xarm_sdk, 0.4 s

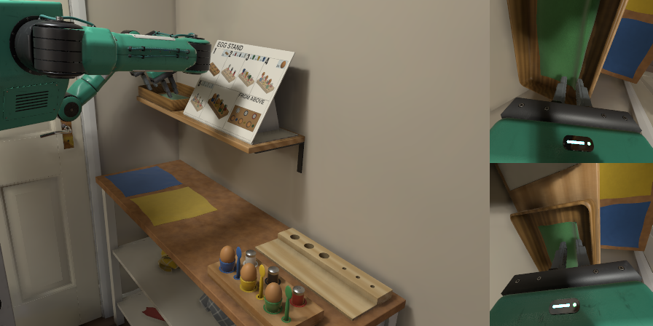R 696 30 397, 39 -11 -92, -87 28 -40, 19. L 749 203 395, 39 -11 -91, -87 27 -41, 19. Base. Camera -479 -1172 741, 76 54 -35, 59 -81 3
right.set_servo_cartesian([696.5, 29.8, 397.0, -156.4, 0.9, -107.4])
right.set_gripper_position(147)
left.set_servo_cartesian([748.8, 203.3, 395.0, -156.0, 0.3, -107.0])
left.set_gripper_position(147)
base.move(0.0, 0.0, 0.0)

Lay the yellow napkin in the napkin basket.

right.set_servo_cartesian([679.9, 34.2, 426.7, -152.4, 1.0, -107.3])
right.set_gripper_position(215)
left.set_servo_cartesian([732.2, 207.7, 424.0, -151.9, 0.4, -107.0])
left.set_gripper_position(217)
